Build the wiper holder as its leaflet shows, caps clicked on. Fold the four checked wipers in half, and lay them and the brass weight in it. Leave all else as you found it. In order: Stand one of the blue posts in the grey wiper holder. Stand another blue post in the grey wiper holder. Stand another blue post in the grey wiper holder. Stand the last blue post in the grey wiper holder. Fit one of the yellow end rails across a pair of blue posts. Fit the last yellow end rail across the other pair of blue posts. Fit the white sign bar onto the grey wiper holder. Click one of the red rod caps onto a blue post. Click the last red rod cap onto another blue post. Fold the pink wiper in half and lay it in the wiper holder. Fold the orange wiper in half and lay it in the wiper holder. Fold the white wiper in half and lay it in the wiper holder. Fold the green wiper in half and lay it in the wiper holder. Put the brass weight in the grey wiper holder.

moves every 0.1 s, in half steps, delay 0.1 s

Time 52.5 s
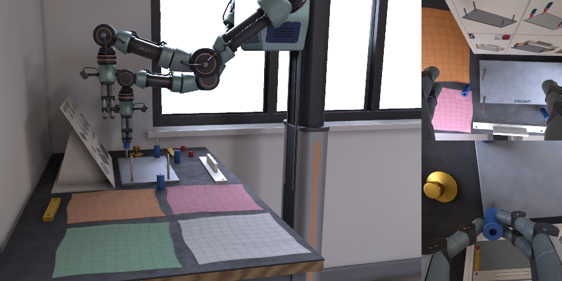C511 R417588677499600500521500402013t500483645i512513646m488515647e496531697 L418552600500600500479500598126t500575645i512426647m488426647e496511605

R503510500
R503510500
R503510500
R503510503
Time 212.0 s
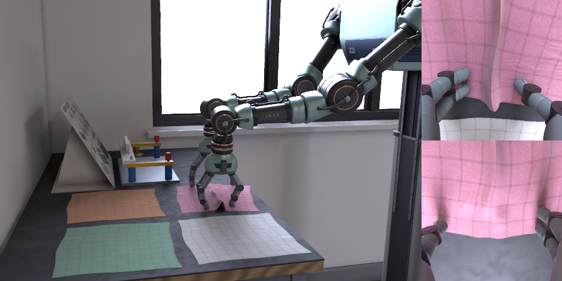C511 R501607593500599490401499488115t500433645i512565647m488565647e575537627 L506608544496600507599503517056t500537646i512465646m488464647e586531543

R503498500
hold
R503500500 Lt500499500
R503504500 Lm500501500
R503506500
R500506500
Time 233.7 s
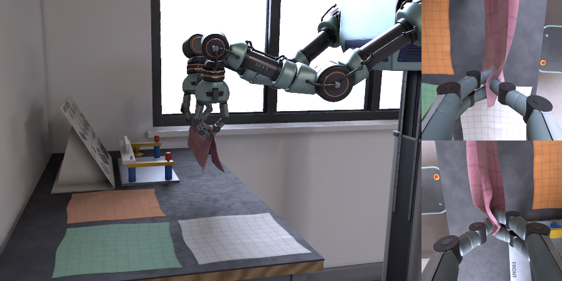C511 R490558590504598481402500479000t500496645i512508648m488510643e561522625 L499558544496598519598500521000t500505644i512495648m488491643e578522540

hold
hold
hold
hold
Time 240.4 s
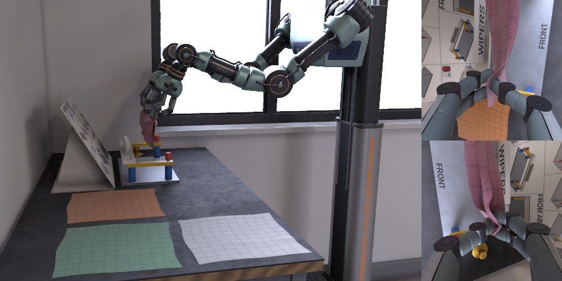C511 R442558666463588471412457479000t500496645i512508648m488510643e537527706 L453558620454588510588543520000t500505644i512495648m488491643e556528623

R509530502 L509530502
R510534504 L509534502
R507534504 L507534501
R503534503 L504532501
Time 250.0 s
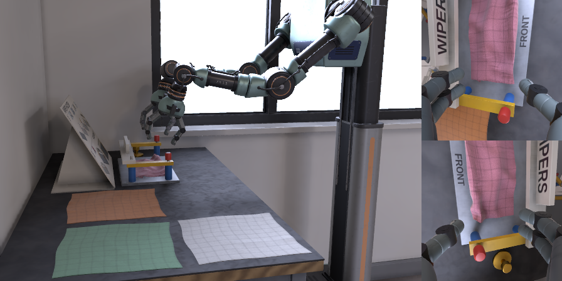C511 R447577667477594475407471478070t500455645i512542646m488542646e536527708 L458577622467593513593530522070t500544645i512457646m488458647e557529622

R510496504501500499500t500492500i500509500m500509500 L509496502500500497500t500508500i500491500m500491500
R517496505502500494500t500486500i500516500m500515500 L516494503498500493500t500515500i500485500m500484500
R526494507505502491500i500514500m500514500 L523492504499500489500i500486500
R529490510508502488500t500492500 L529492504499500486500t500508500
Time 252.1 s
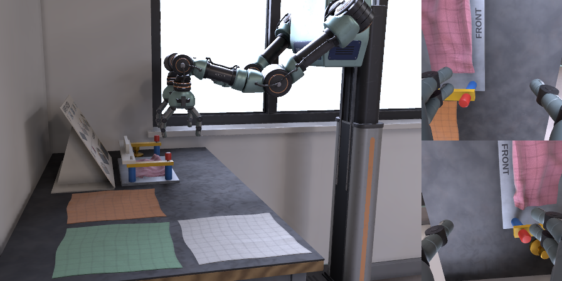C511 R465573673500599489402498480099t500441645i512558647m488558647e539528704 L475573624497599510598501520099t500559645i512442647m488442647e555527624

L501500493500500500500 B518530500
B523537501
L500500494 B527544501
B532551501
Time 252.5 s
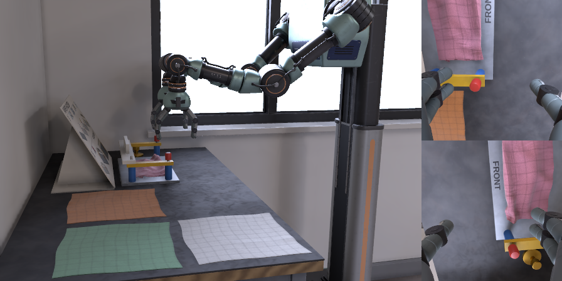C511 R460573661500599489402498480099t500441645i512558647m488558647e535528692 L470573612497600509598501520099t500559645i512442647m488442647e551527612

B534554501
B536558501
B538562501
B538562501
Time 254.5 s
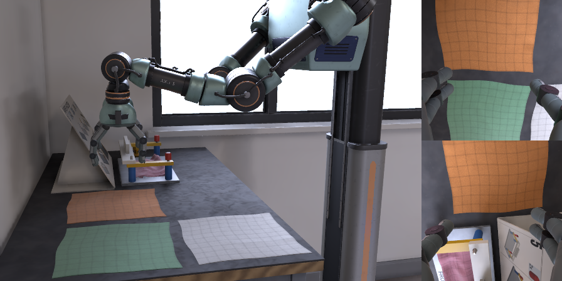C511 R430573576500599489402498479099t500441645i512558647m488558647e505528608 L441573527497599510598501521099t500559645i512442647m488442647e521527528

hold
hold
hold
hold
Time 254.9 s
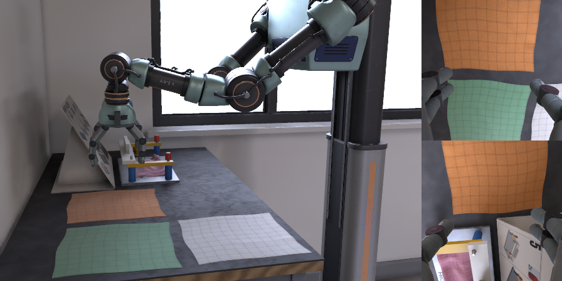C511 R430573576500599490402498479099t500441645i512558647m488558647e505528607 L440573526497599510598501521099t500559645i512442647m488442647e521527528

R500510500t500496500i500504500m500504500 L501510501t500505500i500495500m500496500
R499524499t500494500i500506500m500506500 L499524501t500506500i500494500m500494500
R497540497 L499540501
R497550497501498501500 L497550503499498499500
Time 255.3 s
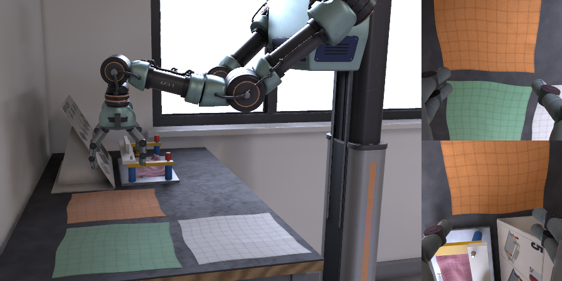C511 R430575576500599490402498479106t500438645i512561647m488561647e504528608 L440575527497599510598501521106t500562645i512439647m488439647e521527527

R496558496 L496560504
R496562496501498501500i500501500 L496564504499498501500
R494564498 L496564504499498501500
R494564498500498500500 L496564504499498501500
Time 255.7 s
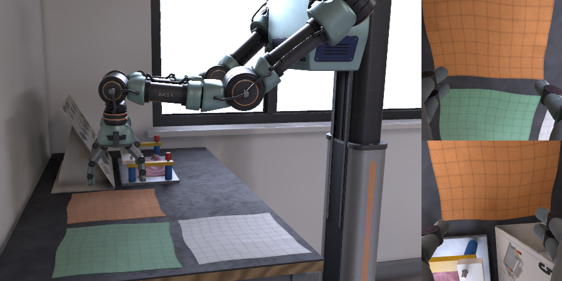C511 R428587575500600491402498478111t500435645i512563647m488563647e503527608 L439587527497600509598501522111t500565645i512437647m488436647e520527527

R493560496500498500500 L495558503499498501500
R494554498501498501500 L497554503
R499538499 L499538504
R500522500 L503522503
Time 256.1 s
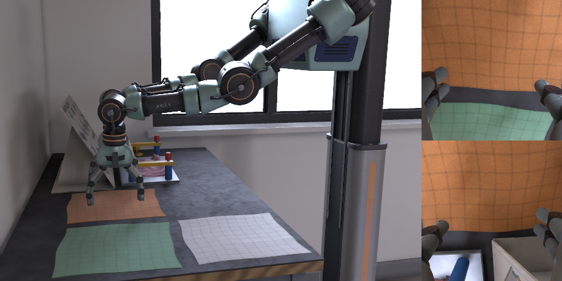C511 R426601574501600491403499477111t500435645i512564647m488563647e497521609 L437600528497600508597501523111t500565645i512437647m488436647e517522525

R503512500e460440494 L501512501499498501500
R506506502500500500500e456420493 L504510501
R509500505e470442495
Re489478498
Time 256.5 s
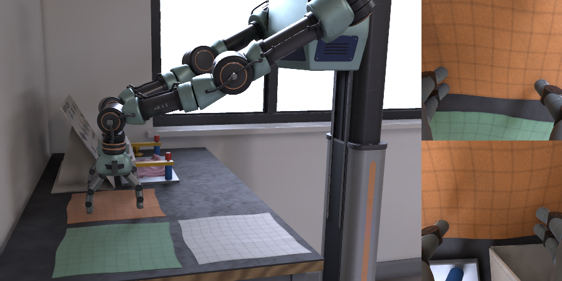C511 R426605574500600492403498477111t500435645i512564647m488563647e490510608 L437605528497600507597501524111t500565645i512437647m488436647e513517524

L504494501
hold
hold
hold
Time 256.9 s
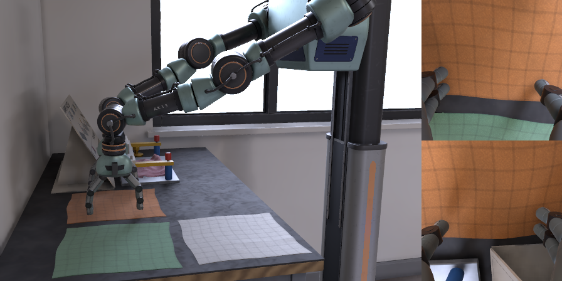C511 R426605574501600492403499477111t500435645i512564647m488563647e489506607 L437605528497600507597501524111t500565645i512437647m488436647e513516524

hold
hold
R506494500
R503490497
R501486496499500501500
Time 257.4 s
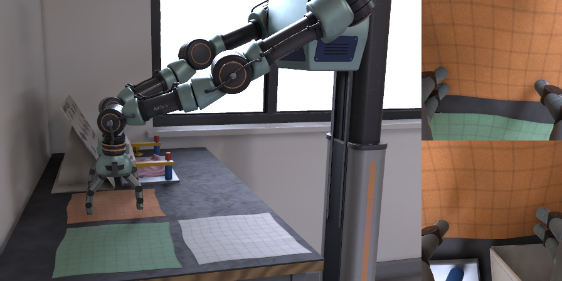C511 R426605574501600492403499477111t500435645i512564647m488563647e489507607 L437605529497600507597501524111t500565645i512437647m488436647e513516524

R497480495e507512501
R495476493497500503500e510518501 Le490484496
R497474492496500502500e514526502 Le491482498
R498468493496500502500e514526502
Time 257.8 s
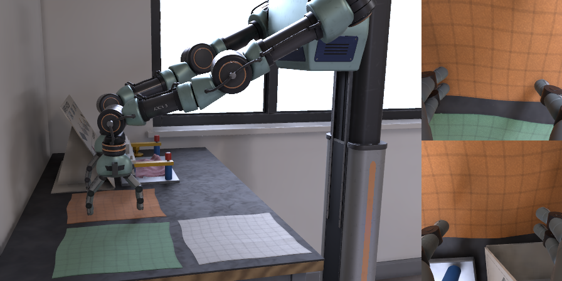C511 R424602572500600490403497477111t500435645i512564647m488563647e491510607 L437605529497600507597501524111t500565645i512437647m488436647e513516524

R498464493496500502500e516528500
R500460494
R501458496496500502500
R504456498495500503500
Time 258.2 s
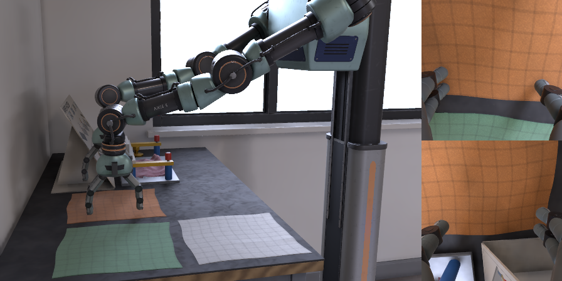C511 R422595570499599488403496477111t500435645i512564647m488563647e495517608 L437605528497600507597501524111t500565645i512437647m488436647e513516524

R508454499
R511452502496498502500
R513452503496500502500
R517456507496500502500
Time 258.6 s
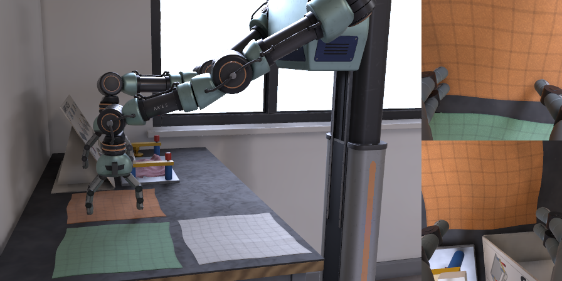C511 R424586570497599484403493476111t500435645i512564647m488563647e499523608 L437605528497600507597501524111t500565645i512437647m488436647e513516524

R517458507496500502500
R519462509496500502500
R519464509
R519470509499500501500
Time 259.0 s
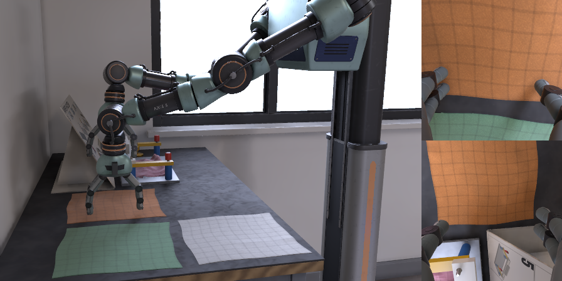C511 R427578571495598482403491477111t500435645i512564647m488563647e504528608 L437605529497600507597501524111t500565645i512437647m488436647e513516524

R516474506499500501500
R513482506
R509486505
hold
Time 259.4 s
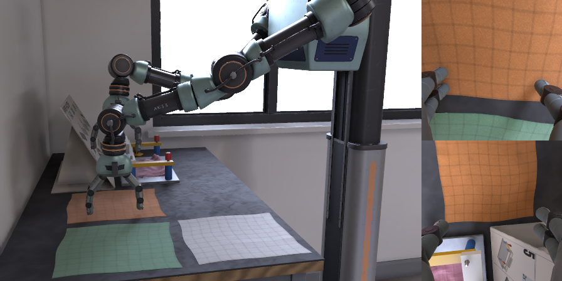C511 R429573573494598481403490477111t500435645i512564647m488563647e507531608 L437605528497600507597501524111t500565645i512437647m488436647e513516524

hold
R503498500t500501500i500499500m500499500 L506494500t500499500i500501500m500501500
R503496500499500501500t500510500i500491500m500491500 L507486501t500489500i500509500m500509500
R501494499t500513500i500488500m500488500 L510474501t500487500i500512500m500512500
R500492500499500501500i500488500m500488500 L511462502i500512500m500512500
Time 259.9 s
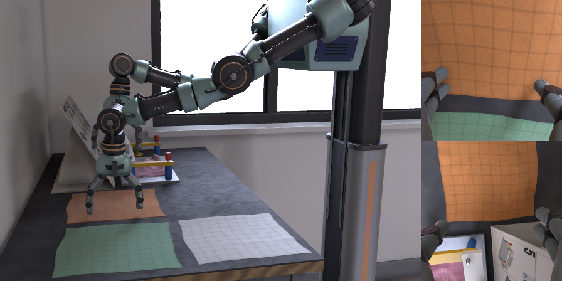C511 R429573573494598481403490477107t500437645i512562647m488561647e507531608 L437605528497600507597501524107t500562645i512439647m488438647e514518524

R500488500499500501500t500506500i500488500m500488500 L511452502t500494500i500512500m500512500
R499488501499500501500t500504500i500488500m500488500 L511446502501502501500t500497500i500512500m500512500
R500488500499500501500t500504500i500488500m500488500 L510440501502502504500t500496500i500512500m500512500
R500486500499500501500t500506500i500488500m500488500 L507438498505500507500t500494500i500512500m500512500
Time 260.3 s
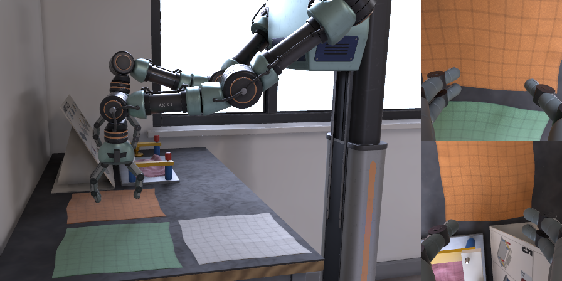C511 R429571573494598480403489477081t500448645i512546647m488546647e507531608 L438596529496600508597502523080t500551645i512454647m488454647e520526527

R499486499497500503500t500508500i500488500m500488500 L504440498505500507500t500491500i500512500m500512500
R499486499t500509500i500495500m500495500 L501438496505502510500t500491500i500505500m500505500
R499488499t500509500i500495500m500495500 L500438497505502510500t500491500i500505500m500505500
R500486500499500501500t500512500i500496500m500497500 L500440497505500510500t500489500i500503500m500504500
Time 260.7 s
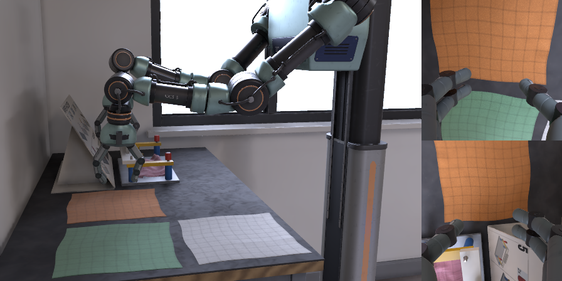C511 R428569573492597478403487477060t500456645i512534647m488533647e507531609 L439584528491599511597507523059t500543645i512467647m488466647e524530528

R500486500497500503500t500503500m500496500 L501442499505500507500t500497499i500504499m500505499
R499488501t500513498i500487498m500487498 L501444499505500507500t500487497i500513497m500513497
R499490501t500502500i500499500m500499500 L501446499503502508500t500498500i500501500m500501500
R500490500499498501500t500513498i500492498m500493498 L501456499503502505500t500488498i500507499m500507499
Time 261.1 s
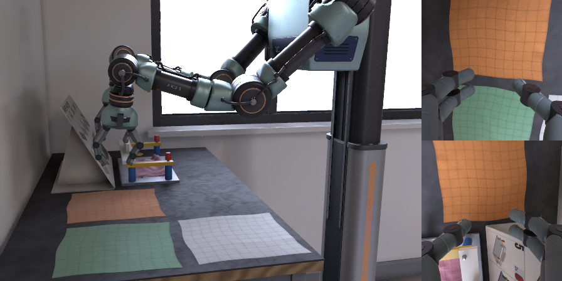C511 R428567572491597477404486478046t500466645i512529647m488528647e507531609 L438572528485598514597512523045t500534645i512472646m488472646e525531528

R500492500t500499501i500505501m500505501 L501468499503500505500t500501501i500495501m500494501
L501482499t500501501i500496501
hold
R503496500 Lt500502501
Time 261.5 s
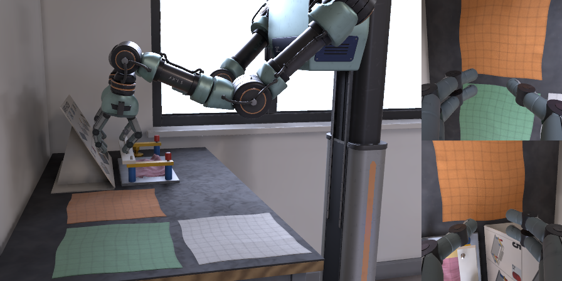C511 R427566572491597477404485477039t500471645i512527647m488527647e506531609 L438565528481597516596515523039t500529645i512473646m488472646e525532528

Ri500501500
hold
R503498500
B499498500
B495493500
B490484500
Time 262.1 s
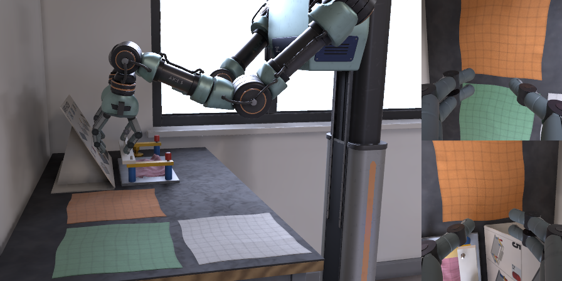C511 R427565572491597477404485477043t500469646i512530647m488529647e506530609 L438565528481597516596515523043t500531646i512471647m488470646e525532528

B485475500
B480466500
L503494511 B475460500
B470453500
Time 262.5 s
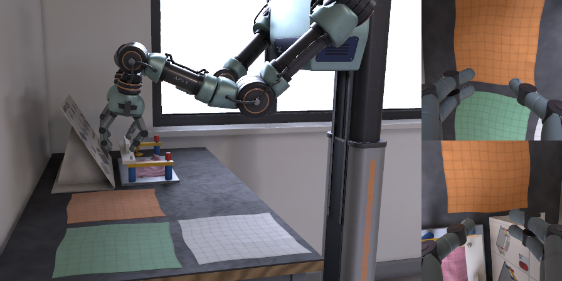C511 R431565582491597477404485477043t500469646i512530647m488529647e510531619 L442565537481597516596515523043t500531646i512471647m488470646e529532538

B467449500
B465444500
B463440500
B462438501
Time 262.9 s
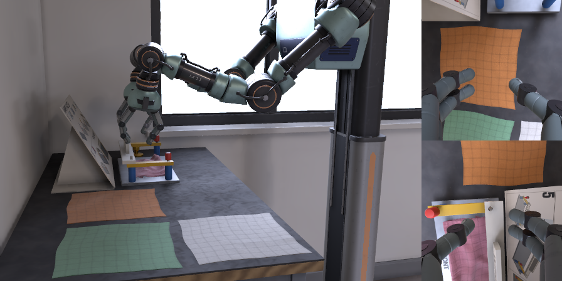C511 R439565605491597477404485477043t500469646i512530647m488529647e518531642 L450565560481597516596515523043t500531646i512471647m488470646e537532561

B462438500
B462439500
B464442500
B464443500
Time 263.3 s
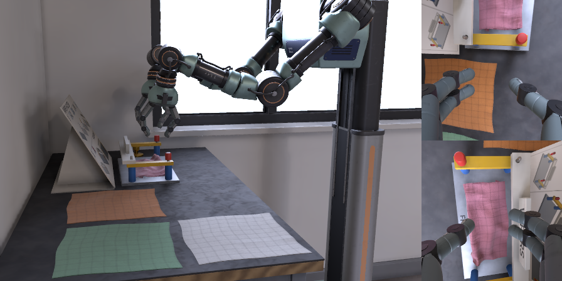C511 R449565634491597476404485477043t500469646i512530647m488529647e528530670 L460565589481597516596515523043t500531646i512471647m488470646e547531589

B467447500
B472454500
B476460500
B480468500
